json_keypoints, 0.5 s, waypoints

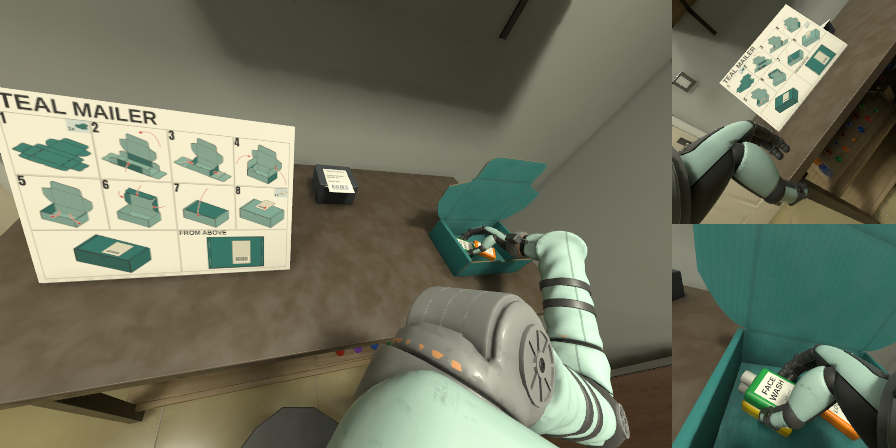R 51 -696 37, 44 17 -88, 40 -92 2, 41, tips 13 10 105, 17 64 105, 4 65 105. L 441 180 97, 11 -12 -99, -64 76 -16, 44, tips 13 -11 105, 18 -68 105, 3 -68 106. Base. Head -54 35. Camera 183 -72 448, 30 -66 -69, -78 -58 22
{"right": {"points": [-1.6, -717.4, 142.8, 39.0, -668.3, 36.6, 63.5, -724.6, 37.6], "thumb": [12.5, 10.5, 104.6], "index": [17.2, 64.4, 105.3], "middle": [3.9, 64.7, 105.1]}, "left": {"points": [428.6, 194.1, 215.8, 420.9, 203.8, 92.2, 461.6, 155.6, 102.4], "thumb": [12.7, -11.1, 104.7], "index": [18.0, -67.8, 105.5], "middle": [3.4, -67.5, 105.5]}, "base": [0.0, 0.0, 0.000], "head": [-0.948, 0.619]}

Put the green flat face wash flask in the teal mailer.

{"right": {"points": [-1.7, -717.3, 143.3, 37.6, -665.4, 37.0, 64.6, -727.5, 38.2], "thumb": [12.4, 7.0, 104.6], "index": [17.3, 67.6, 105.5], "middle": [3.8, 68.2, 105.3]}, "left": {"points": [428.6, 194.3, 215.6, 420.7, 204.1, 92.1, 461.5, 155.7, 102.3], "thumb": [12.6, -11.0, 104.7], "index": [18.0, -67.9, 105.4]}, "base": [0.1, 0.2, 0.000], "head": [-0.946, 0.620]}
